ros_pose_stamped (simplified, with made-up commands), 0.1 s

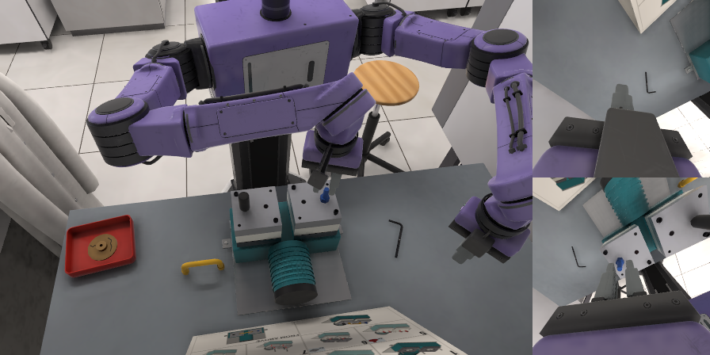R 422 -20 225, 0 0 -100, -50 -87 0, 19. L 613 176 181, 0 0 -100, -88 -48 0, 0. Base. Camera 770 -243 807, -56 17 -81, 30 95 -1
right_pose: {position: {x: 0.4219, y: -0.0202, z: 0.2252}, orientation: {x: -0.967, y: 0.256, z: 0.001, w: 0.002}}
right_gripper: {position: 0.0193}
left_pose: {position: {x: 0.6126, y: 0.1758, z: 0.1814}, orientation: {x: 0.859, y: -0.512, z: 0.003, w: 0.000}}
left_gripper: {position: 0.0000}
base: {forward: 0.0000, left: 0.0000, turn_left: 0.000}

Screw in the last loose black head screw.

right_pose: {position: {x: 0.4336, y: -0.0118, z: 0.2201}, orientation: {x: -0.999, y: -0.051, z: -0.002, w: 0.003}}
left_pose: {position: {x: 0.6126, y: 0.1758, z: 0.1813}, orientation: {x: 0.859, y: -0.512, z: 0.003, w: 0.000}}
